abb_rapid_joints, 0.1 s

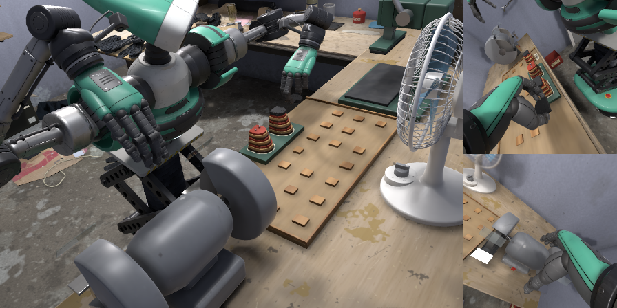R joints 146 79 -80 109 -84 104 -149, 420 -347 290, -1 0 -100, 100 0 -1, 96, tips 15 -12 123, 21 106 124, 4 106 125, -13 107 122, -28 104 102. L joints 114 87 -80 123 131 -83 -50, 369 237 102, -1 -2 -100, 1 100 -2, 34, tips 15 -20 124, 23 -69 125, 6 -70 125, -10 -41 61, -21 -40 55. Torso joints 157. Base. Camera 919 -663 637, -56 61 -57, 78 62 -11
T_ROB_R: MoveAbsJ [146.4,78.6,-80.0,109.0,-83.6,104.5,-148.8], vmax, fine, tool0;
T_ROB_R: g_MoveTo 96.0;
T_ROB_R: Set_thumb [15.0,-12.0,123.1];
T_ROB_R: Set_index [21.1,105.6,124.2];
T_ROB_R: Set_middle [3.9,106.3,125.3];
T_ROB_R: Set_ring [-12.5,106.7,121.6];
T_ROB_R: Set_little [-28.1,104.4,102.2];
T_ROB_L: MoveAbsJ [113.6,87.3,-79.7,122.9,131.5,-82.7,-50.4], vmax, fine, tool0;
T_ROB_L: g_MoveTo 34.5;
T_ROB_L: Set_thumb [15.2,-20.4,124.2];
T_ROB_L: Set_index [23.4,-69.3,125.3];
T_ROB_L: Set_middle [6.2,-70.5,124.9];
T_ROB_L: Set_ring [-9.7,-40.9,61.1];
T_ROB_L: Set_little [-21.3,-40.2,55.2];
Set_torso [156.9];
Set_base [0.0,0.0,0.0];

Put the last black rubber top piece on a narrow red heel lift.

T_ROB_L: MoveAbsJ [114.5,80.3,-77.3,123.8,131.1,-80.2,-42.2], vmax, fine, tool0;
T_ROB_L: g_MoveTo 19.9;
T_ROB_L: Set_thumb [15.0,-24.4,123.5];
T_ROB_L: Set_index [23.0,-66.0,124.7];
T_ROB_L: Set_middle [6.4,-68.5,124.0];
T_ROB_L: Set_ring [-9.8,-40.4,61.4];
T_ROB_L: Set_little [-20.5,-40.3,55.8];
